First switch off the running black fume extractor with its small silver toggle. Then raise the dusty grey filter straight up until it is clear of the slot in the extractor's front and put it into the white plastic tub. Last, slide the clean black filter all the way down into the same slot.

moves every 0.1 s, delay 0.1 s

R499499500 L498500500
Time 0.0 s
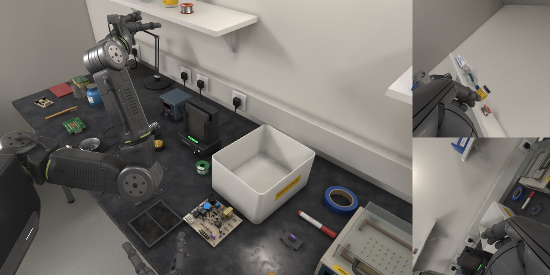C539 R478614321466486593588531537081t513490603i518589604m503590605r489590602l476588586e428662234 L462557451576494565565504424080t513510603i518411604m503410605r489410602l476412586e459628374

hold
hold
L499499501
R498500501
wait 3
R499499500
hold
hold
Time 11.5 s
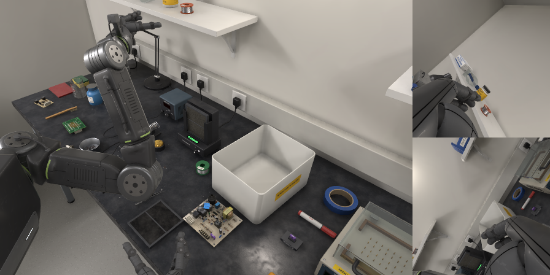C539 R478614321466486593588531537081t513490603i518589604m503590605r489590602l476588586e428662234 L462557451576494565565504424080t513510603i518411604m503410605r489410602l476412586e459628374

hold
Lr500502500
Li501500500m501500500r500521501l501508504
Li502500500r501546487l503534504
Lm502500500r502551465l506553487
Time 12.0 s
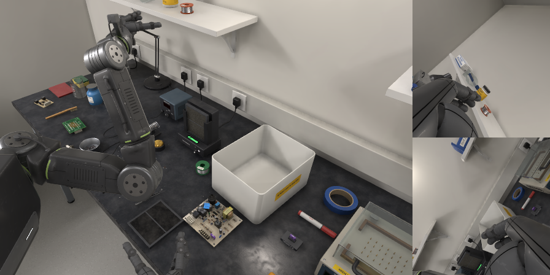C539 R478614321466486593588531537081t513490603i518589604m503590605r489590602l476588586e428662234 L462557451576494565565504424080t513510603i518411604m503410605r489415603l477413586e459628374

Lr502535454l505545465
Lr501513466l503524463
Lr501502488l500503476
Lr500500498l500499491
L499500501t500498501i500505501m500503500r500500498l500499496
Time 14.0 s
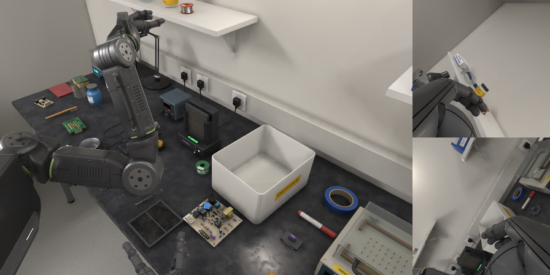C539 R478614321466486593588531537081t513490603i518589604m503590605r489590602l476588586e428662234 L466557455576494565565504424045t513490604i519434605m505431605r492467556l482467551e460630380

L498499501t500496500i500505500m500505500
Lt500496500i500505500m500505500
Lt500496500i500505500m500505500
Lt500496500i500505500m500505500
L499500500t500496500i500505500m500505500
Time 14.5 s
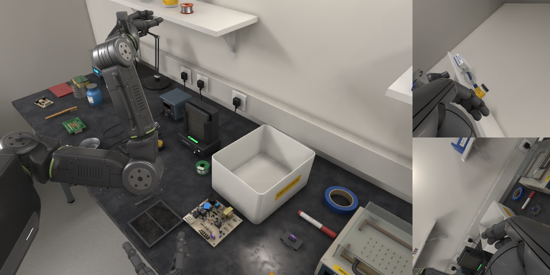C539 R478614321466486593588531537081t513490603i518589604m503590605r489590602l476588586e428662234 L466557455576494565565504424030t513484604i519443605m505439605r492467556l482467551e460630380

L504503502501501501500t500496500i500505500m500505500
L514510505502502503500t500496500i500505500m500505500e497516509
L526520509504504507500t500495500i500505500m500505500e494530517
L539533513506506511500t500495500i500505500m500505500e489543525
L550547517507509514500t500495500i500505500m500505500e482555531
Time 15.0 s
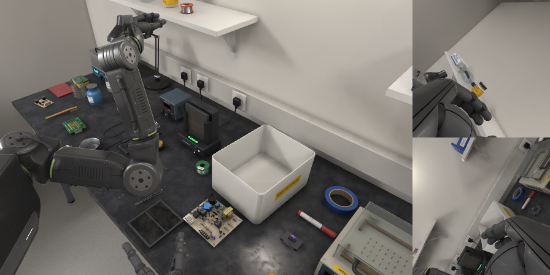C539 R478614320466486593588531537081t513490603i518589604m503590605r489590602l476588586e428662234 L471561457578495563563510423017t513478605i520450606m505447605r492467556l482467551e458638385

L557563520507512517500t500495500i500506500m500505500e473564537
L559579523507514520500t499495500i500506500m500505500e462569543
L556596525505517523500t499495500m500505500e449571548
L549611526503519525500t500495500m500505500e436568552
L538622526500520526500t500495500m500505500e425561553
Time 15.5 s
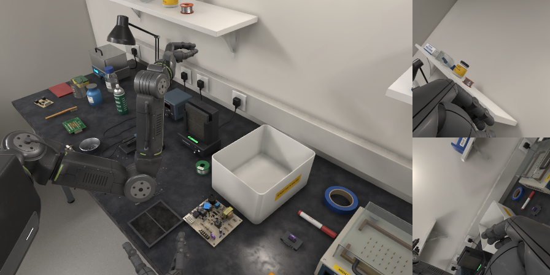C539 R479614321466486593588531537081t513490603i518589604m503590605r489590602l476588586e428662234 L496591465587512548543532415002t512471605i520457606m505454605r492467556l482467551e442665402

L524629526497519527500t500495500e417550554
L509629525494518527500t500495500e414536553
L494625524491517526500t501490496i499505498m500505497r500500499l500500499e414523550
L482615521489515525500t503477489i497511495m499511493r500500498l500500498e418510546
L473602519488512523500t503475487i496513494m499512493r500500497l501500498e426499541
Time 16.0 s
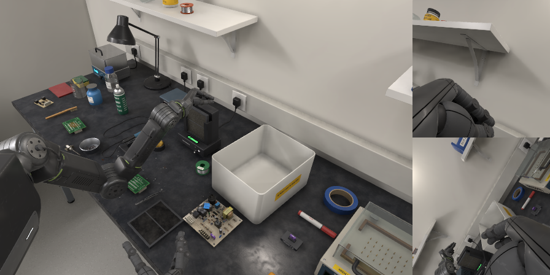C539 R478614321466486593588531537081t513490603i518589604m503590605r489590602l476588586e428662234 L503645475585546524507536407000t513465604i520459605m505459605r492467555l482467550e408681423

L469586516489509521500t503478489i497511495l501499498e437491536
L470570513490507518500t502488495i498507497m500505497r500500497l501499498e449487530
L473553509492505514500t500502500i498500500m501499501l501500498e462487523
L479536506494503510500t499505502i499498501m501496502r500500498l500500498e474489516
L487520503496502506500t498505501m500497502r500499498l500500498
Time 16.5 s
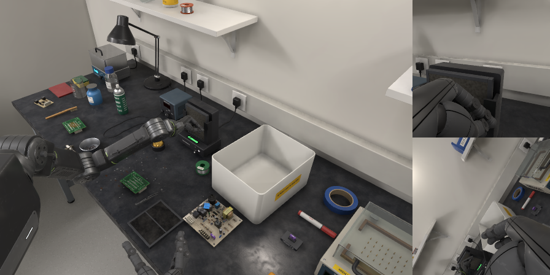C539 R478614321466486593588531537081t513490603i518589604m503590605r489590602l476588586e428662234 L492676480573568508489523403000t513458602i521460605m505463603r492466552l482466547e389678433

Lt498503500
Lt498503500
Lr500499500
Ll500500501
Li500501500
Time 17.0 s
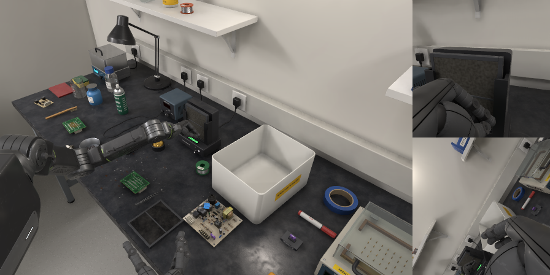C539 R478614321466486593588531537081t513490603i518589604m503590605r489590602l476588586e428662234 L489681481569572504486519403000t513460601i521458606m504462603r492465550l482466545e385676435

Lt498503501m500497502
hold
Lt498503500m499497502
L499498498t497503500
Li500499500
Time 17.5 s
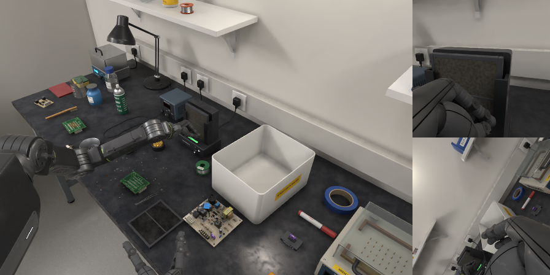C539 R478614321466486593588531537081t513490603i518589604m503590605r489590602l476588586e428662234 L489681481569572504486519403000t513460601i521459605m504463603r492465550l482466546e385676435

Lt497503501m500496502
hold
hold
Lt497503500i501498501
Lm499496502
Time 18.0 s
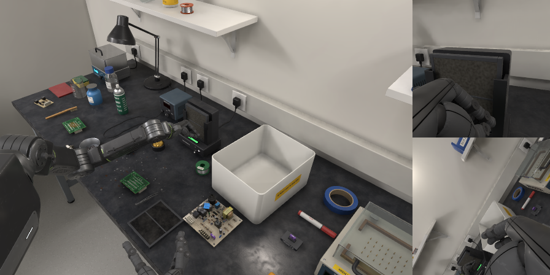C539 R478614321466486593588531537081t513490603i518589604m503590605r489590602l476588586e428662234 L489681480569572504486519403000t513461601i521459605m504463603r492465550l482466546e385676435

Lt497504500
Li501499500
hold
hold
hold
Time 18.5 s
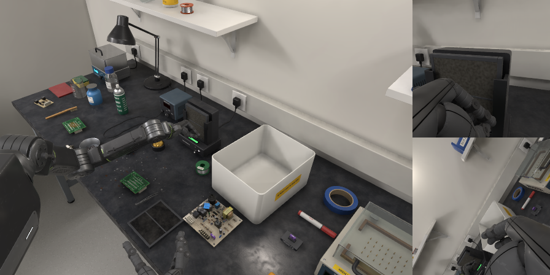C539 R478614321466486593588531537081t513490603i518589604m503590605r489590602l476588586e428662234 L489681480569572504486519403000t513462600i522459605m503462603r492465550l482466546e385676435

hold
hold
hold
hold
hold
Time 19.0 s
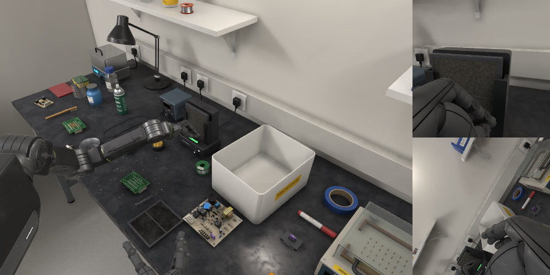C539 R478614321466486593588531537081t513490603i518589604m503590605r489590602l476588586e428662234 L489681480569572504486519403000t512462600i522460605m503462604r492465550l482466546e385676435

hold
hold
hold
hold
hold
